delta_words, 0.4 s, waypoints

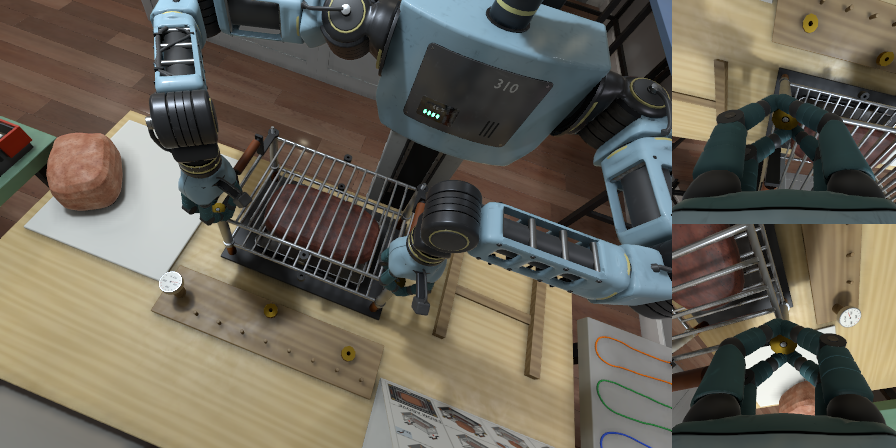R -147 543 319, 0 100 0, -58 0 -82, 0, tips 20 -6 129, 19 0 128, -19 7 129, -19 -1 128. L 184 544 200, 1 100 0, -99 1 13, 0, tips 21 -2 127, 19 -10 132, -19 3 127, -19 11 133. Base. Camera 744, 11 87 49, 99 -13 0

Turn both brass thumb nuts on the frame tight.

R up 1 ccw 9 open 18t499484501i500519502m500516501r500481502 L up 1 ccw 8 open 34t498529505i500484499m500470505r500511497 B500500500
